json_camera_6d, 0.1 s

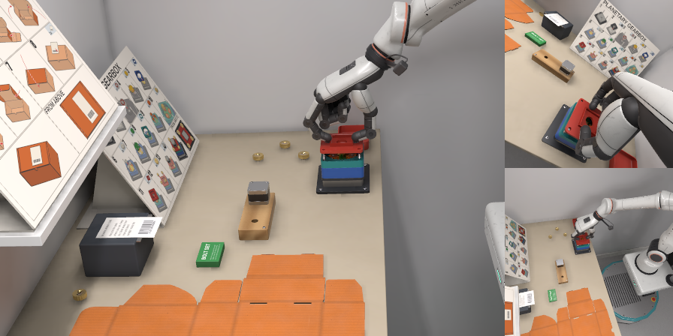R 193 -56 1832, 5 90 44, -99 -1 12, 26, tips 24 33 155, 24 96 157, 9 64 90, -14 61 80, -32 59 73. Base. Camera 1677, -9 -89 -44
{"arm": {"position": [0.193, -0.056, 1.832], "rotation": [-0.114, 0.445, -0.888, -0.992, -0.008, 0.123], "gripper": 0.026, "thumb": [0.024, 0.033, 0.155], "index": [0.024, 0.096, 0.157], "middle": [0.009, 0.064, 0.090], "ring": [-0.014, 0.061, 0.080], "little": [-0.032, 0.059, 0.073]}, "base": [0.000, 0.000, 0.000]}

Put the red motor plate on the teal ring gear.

{"arm": {"position": [0.193, -0.054, 1.833], "rotation": [-0.114, 0.445, -0.888, -0.992, -0.008, 0.123], "gripper": 0.010, "thumb": [0.024, 0.047, 0.150], "index": [0.026, 0.082, 0.151], "middle": [0.009, 0.064, 0.090], "ring": [-0.014, 0.061, 0.079], "little": [-0.031, 0.059, 0.073]}, "base": [0.000, 0.000, 0.000]}
